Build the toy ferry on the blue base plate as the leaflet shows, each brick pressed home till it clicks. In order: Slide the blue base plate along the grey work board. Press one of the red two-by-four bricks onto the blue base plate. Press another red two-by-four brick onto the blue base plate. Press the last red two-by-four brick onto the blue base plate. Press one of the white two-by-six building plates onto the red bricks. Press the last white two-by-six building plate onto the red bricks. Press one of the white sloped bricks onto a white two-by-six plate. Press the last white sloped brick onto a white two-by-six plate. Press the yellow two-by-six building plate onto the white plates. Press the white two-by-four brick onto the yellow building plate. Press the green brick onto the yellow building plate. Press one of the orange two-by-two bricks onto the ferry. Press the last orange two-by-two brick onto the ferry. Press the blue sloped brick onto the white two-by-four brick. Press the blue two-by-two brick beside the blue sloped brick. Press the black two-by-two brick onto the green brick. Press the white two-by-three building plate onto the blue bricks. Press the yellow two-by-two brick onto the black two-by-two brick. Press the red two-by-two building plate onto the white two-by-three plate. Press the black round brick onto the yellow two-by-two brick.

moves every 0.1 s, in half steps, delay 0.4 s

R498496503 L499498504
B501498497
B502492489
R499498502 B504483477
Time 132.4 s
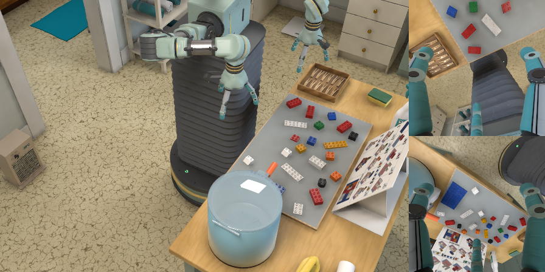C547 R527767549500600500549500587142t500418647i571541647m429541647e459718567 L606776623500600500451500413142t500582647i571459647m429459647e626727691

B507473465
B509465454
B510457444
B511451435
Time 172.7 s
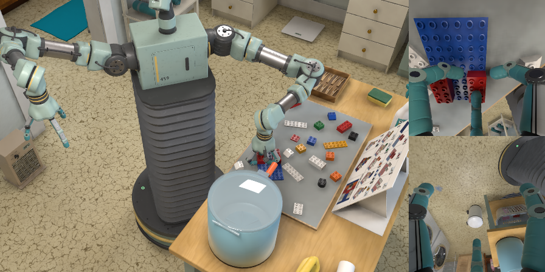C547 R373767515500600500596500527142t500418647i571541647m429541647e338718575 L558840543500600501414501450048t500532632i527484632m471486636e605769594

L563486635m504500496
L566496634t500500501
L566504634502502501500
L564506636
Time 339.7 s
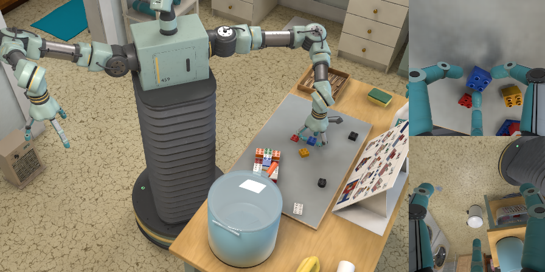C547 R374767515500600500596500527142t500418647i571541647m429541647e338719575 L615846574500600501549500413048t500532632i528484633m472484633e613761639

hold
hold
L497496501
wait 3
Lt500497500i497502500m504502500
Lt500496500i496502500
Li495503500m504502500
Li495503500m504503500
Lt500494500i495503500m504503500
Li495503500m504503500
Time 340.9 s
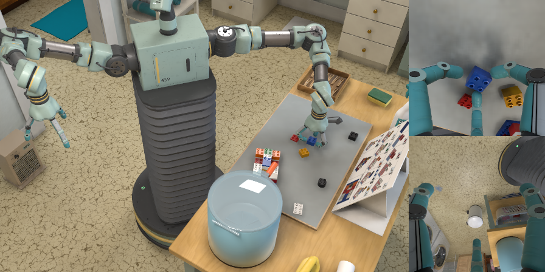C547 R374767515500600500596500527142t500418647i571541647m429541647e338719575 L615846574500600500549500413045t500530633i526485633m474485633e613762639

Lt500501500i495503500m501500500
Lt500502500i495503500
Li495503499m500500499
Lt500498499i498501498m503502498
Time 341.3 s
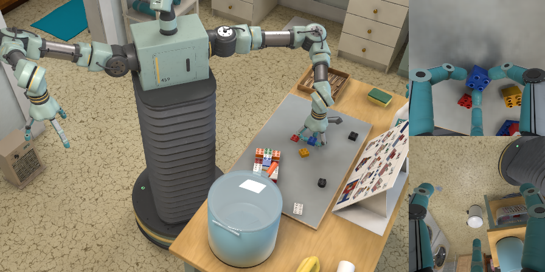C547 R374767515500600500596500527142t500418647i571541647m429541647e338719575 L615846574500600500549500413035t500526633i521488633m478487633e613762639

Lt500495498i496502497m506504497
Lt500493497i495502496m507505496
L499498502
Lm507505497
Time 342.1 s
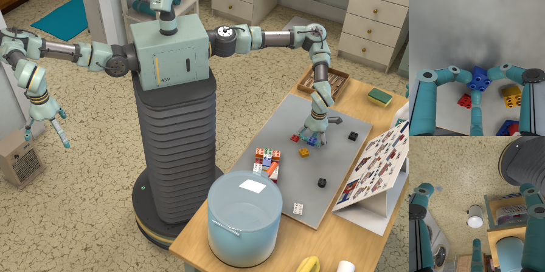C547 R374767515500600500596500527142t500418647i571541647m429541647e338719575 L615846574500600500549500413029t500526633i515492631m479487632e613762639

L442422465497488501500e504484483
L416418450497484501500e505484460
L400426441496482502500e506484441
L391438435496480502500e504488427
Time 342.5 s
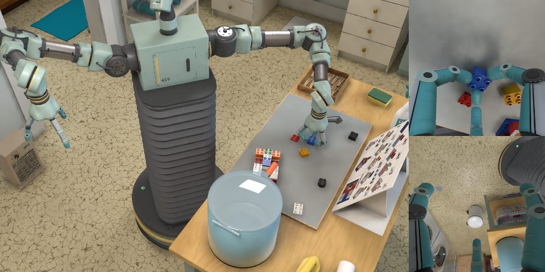C547 R374767515500600500596500527142t500418647i571541647m429541647e338719575 L614844573500600500549500413029t500526633i515492631m479487632e613761640

L387448435496478502500e503488415
L384456433496478502500i495502498m508507495
L382464431496478502500
L384474433496480502500
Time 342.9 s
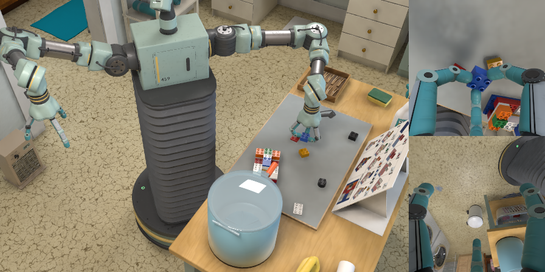C547 R374767515500600500596500527142t500418647i571541647m429541647e338718575 L602832566500600498556499417029t500526633i515492631m480487633e613759635

L389484436496482502500
L404494446498486503500t500493496m508508494
L428508460
L455514477499496502500
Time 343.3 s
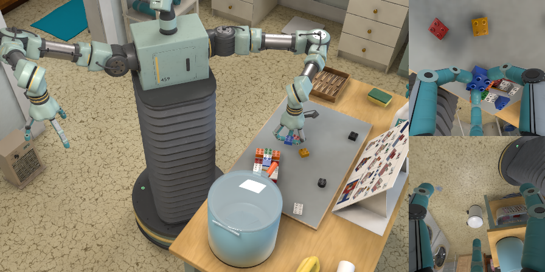C547 R374767515500600500596500527142t500418647i571541647m429541647e338718575 L583824554499600496566497425029t500526633i514492631m480487633e613757620

L478512490m509508494
Lt500492496
hold
Li495502497
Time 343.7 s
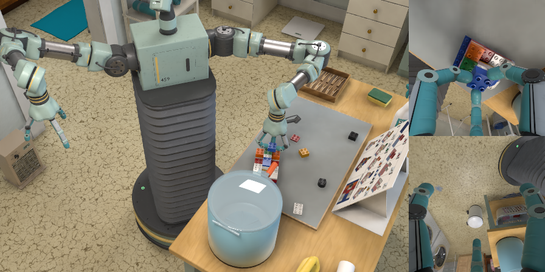C547 R373767515500600500596500527142t500418647i571541647m429541647e338718575 L566823544499600494573497431029t500526633i514492631m479487633e610758603

Lm509509493
hold
hold
L503498502
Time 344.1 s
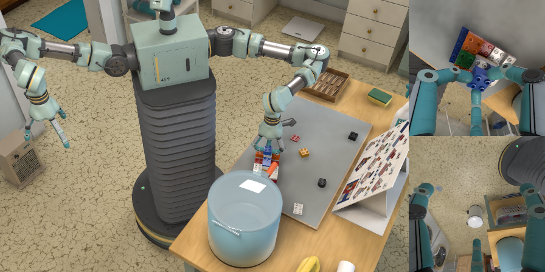C547 R374767515500600500596500527142t500418647i571541647m429541647e338718575 L563824543499600494573497432029t500526633i514492632m479487633e609759600

hold
hold
hold
L502508504497498501500
L502518504496496502500
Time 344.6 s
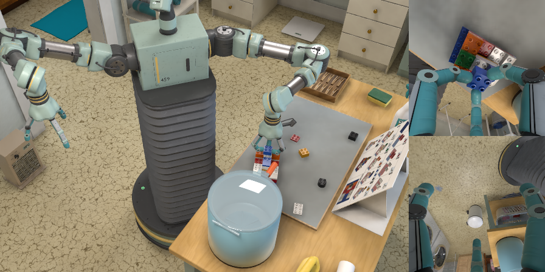C547 R373767515500600500596500527142t500418647i571541647m429541647e338718575 L563824543499600494573497432029t500526633i514492631m479487633e609759600

L501526506
L501526503497498501500
L501522503t500492495i495501498
L500516500
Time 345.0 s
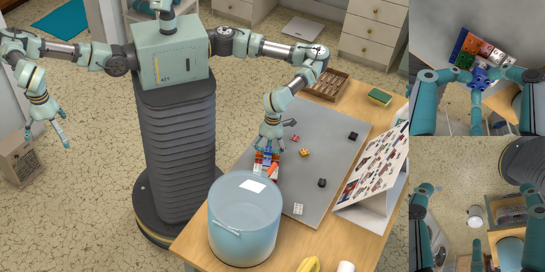C547 R373767515500600500596500527142t500418647i571541647m429541647e338718575 L563825543498600493573497432029t500526633i514492631m479487633e609759601

L498508499
L499504497
L498502499
hold
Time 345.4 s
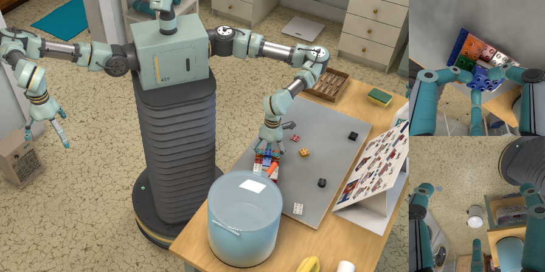C547 R374767515500600500596500527142t500418647i571541647m429541647e338718575 L563830543498600492574496433029t500526633i514492631m479487633e609762602

L500500500
L500498500
L502498501
L503498502
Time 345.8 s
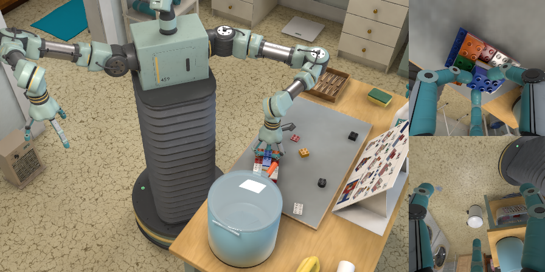C547 R374767515500600500596500527142t500418647i571541647m429541647e338718575 L563831542498600492574496433029t500526633i514491631m479487633e609762601

L502498504
Li496502499m509510493
hold
L501500503
L499504502
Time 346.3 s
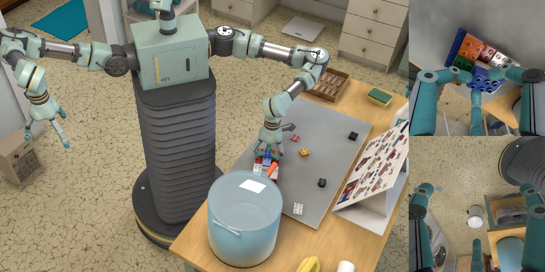C547 R374767515500600500596500527142t500418647i571541647m429541647e338718575 L563831542498600492574496433029t500526633i514491631m479486633e609762601

L499508502
hold
hold
hold
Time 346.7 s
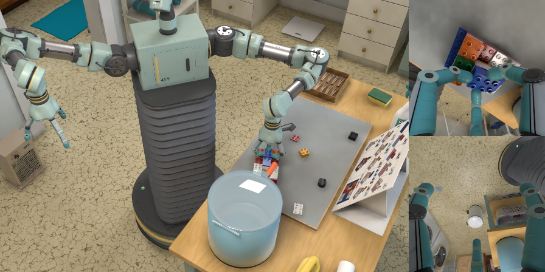C547 R373767515500600500596500527142t500418647i571541647m429541647e338718575 L563831542498600492574496433029t500526633i514492632m479487633e609763601

L501508503t500487493i491504495m515513488
L501512503t500483490i485508490m520516483
L501516503t500482490
L501520503m521516482e497504493
L501518503
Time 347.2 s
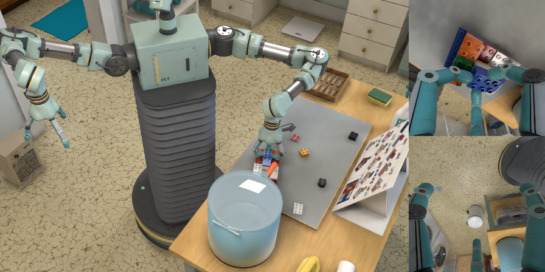C547 R373767515500600500596500527142t500418647i571541647m429541647e338718575 L563831542498600492574496433029t500526632i514492632m479487632e609763601

hold
L500514500
Lt500483491i484509487m520514486
hold
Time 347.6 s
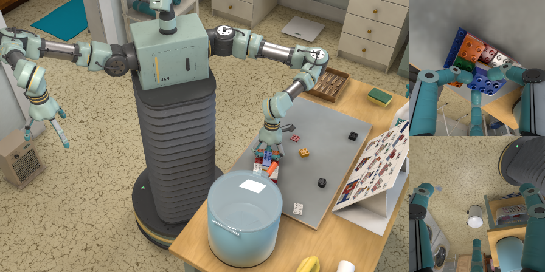C547 R373767515500600500596500527142t500418647i571541647m429541647e338718575 L563833542498600491575495433028t500526632i513492631m480486632e609763601

hold
L498500499t500491496i492505495m510509494
L498486499t500501500i500500501m499501500
L498464499t500502500i502499501m498500500
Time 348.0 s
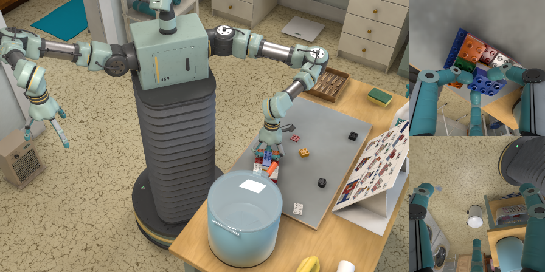C547 R373767515500600500596500527142t500418647i571541647m429541647e338718575 L563833543498600492575496434027t500526632i512492629m481485631e609763601

L503446502500502500500t500504500i504498501m496499500
L527448514500502500500t500505500i505497501m496499500
L554468527500504500500t500507501i513493501m493497502
L593490542503508499500t500503500i512493502m495499501
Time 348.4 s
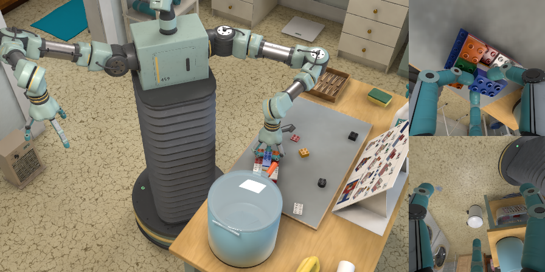C547 R374767515500600500596500527142t500418647i571541647m429541647e338718575 L563832542498600492574496433027t500527632i512493630m480485632e609762601

L622504552503512499500m496500500
L643510557503514499500i505497502
L648512560503516499500
L648512560504518498500m499500500
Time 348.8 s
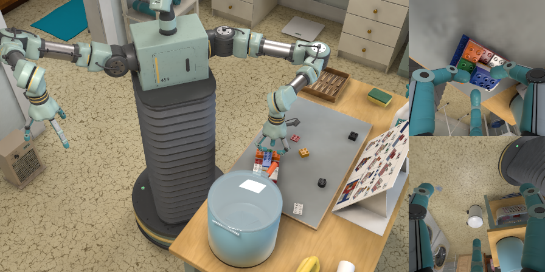C547 R373767515500600500596500527142t500418647i571541647m429541647e338719575 L570825545498600492573496432043t500533633i522487631m475483633e611759608

L647514562504520498500i501500500
L645514561504520498500
L645516561504520498500
L645516561505520496500
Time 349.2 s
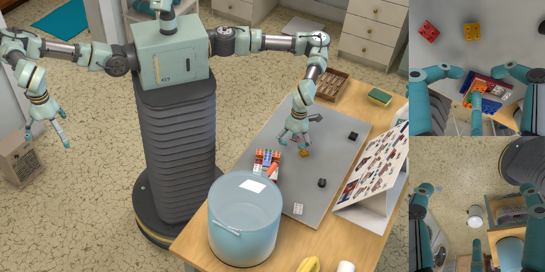C547 R374767515500600500596500527142t500418647i571541647m429541647e338718575 L592827553497600494567497426047t500532632i527484633m473484632e613759622

L645516561503520495500
L645516561502520497500
L644516559502518497500
L637518558502516497500
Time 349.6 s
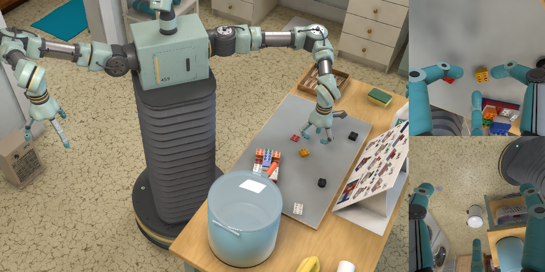C547 R374767515500600500596500527142t500418647i571541647m429541647e338718575 L620831564498600497557499418048t500532632i527484633m473484632e613759635

L626518553502514497500e504502466
L602518543502510497500
L573514531
L542508519501504496500
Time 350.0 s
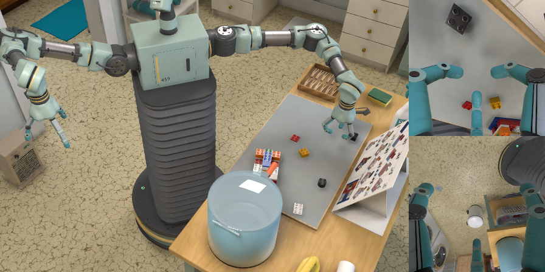C547 R374767515500600500596500527142t500418647i571541647m429541647e338718575 L645834574498600499548500412048t500532632i528484633m473484632e613760636

hold
hold
hold
hold
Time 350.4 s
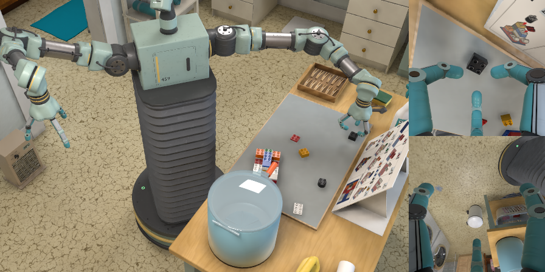C547 R374767515500600500596500527142t500418647i571541647m429541647e338718575 L659837580499600500544500410048t500532632i528484633m473484632e613760631

hold
hold
hold
L496496499
hold
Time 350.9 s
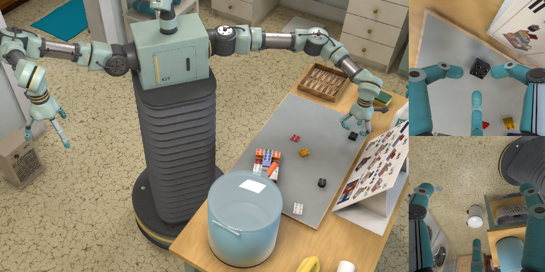C547 R374767515500600500596500527142t500418647i571541647m429541647e338718575 L660837581500600500544500410048t500532632i528484633m473484632e613761631

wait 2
L498514499
L499530497
L498542499
L500542500
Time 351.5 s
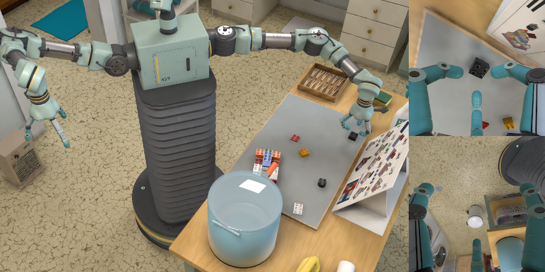C547 R374767515500600500596500527142t500418647i571541647m429541647e338718575 L660837580500600500544500410048t500532632i528484633m473484632e613760631

L499532502
L499522502
hold
hold
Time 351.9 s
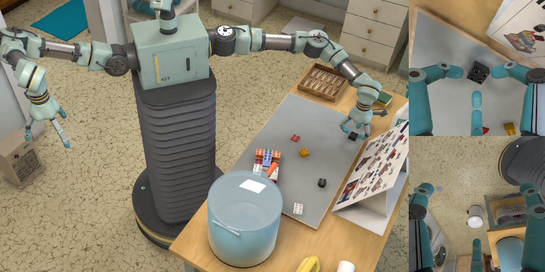C547 R374767515500600500596500527142t500418647i571541647m429541647e338718575 L660843580500600500544500410048t500532632i528484633m473484632e613763628

hold
hold
Lt500495500i496502500m504503500
hold
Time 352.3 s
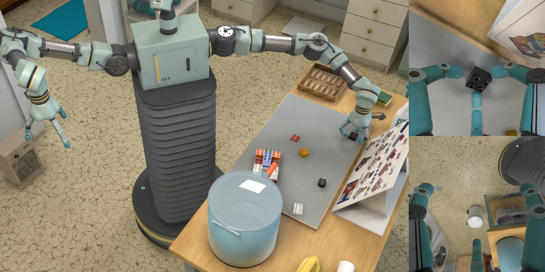C547 R374767515500600500596500527142t500418647i571541647m429541647e338718575 L660846580500600500544500410048t500532632i528484633m473484632e613764627

Lt500496500i496502500
Lt500495500i496502500m504502500
Lt500495500i496502500m504502500
Lt500495500i496503500m504502500
Lt500501500i496503500m499500500
Li496503500
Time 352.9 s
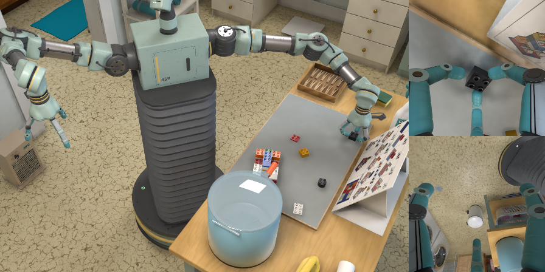C547 R374767515500600500596500527142t500418647i571541647m429541647e338718575 L660846580500600500544500410039t500528632i524486633m476487632e613764627

Li496502500
Li495502500
Lt500499500i499500500m501501500
Lt500497499i497501498m504502498
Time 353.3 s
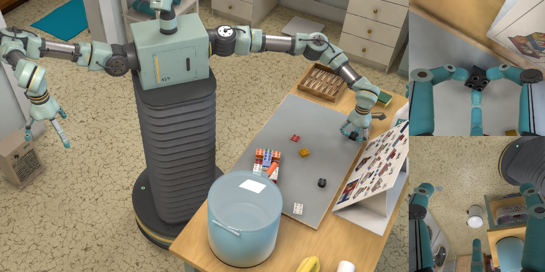C547 R374767515500600500596500527142t500418647i571541647m429541647e338718575 L660846580500600500544500410033t500525633i520489633m478486633e613764627

L494494501t500496498i497502497m505503497
L475482495500498500500t500496498m505503497
L451468486499496502500t500496498i496502498m505503498
L413454475500492500500t500495498i496502498m506504497
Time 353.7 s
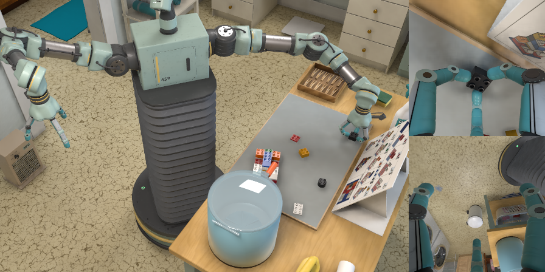C547 R374767515500600500596500527142t500418647i571541647m429541647e338718575 L660846580500600500544500410032t500527633i516491633m476486633e613764627

L384448467500490500500
L363448460500486500500i496502498m506505497
L357450458500484500500t500495497i495503497m507505496
L354454456499482502500t500494497i494503497m508506496
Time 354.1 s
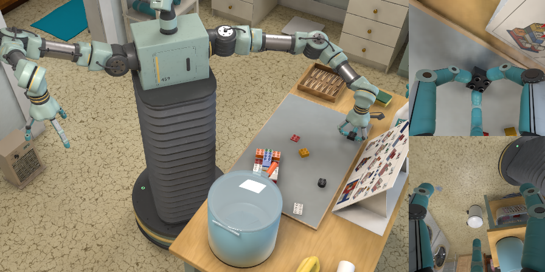C547 R374767515500600500596500527142t500418647i571541647m429541647e338718575 L657844579500600500544500410030t500525632i515491631m478487632e613763630

L354458456499480502500t500493496i494503496m509507495
L354460456501480503500
Re501502498 L354462456502480501500i494503497e503490456
L354464456502480501500
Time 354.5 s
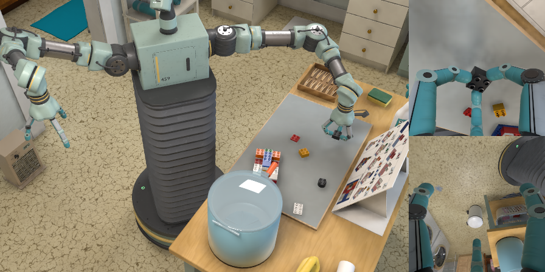C547 R374767515500600500596500527142t500418647i571541647m429541647e338718575 L636836572501600500551499414030t500525633i515491631m478486632e613760637

L354466456500480500500
L352468457502482501500
L352470457501482503500
L358478459501486503500
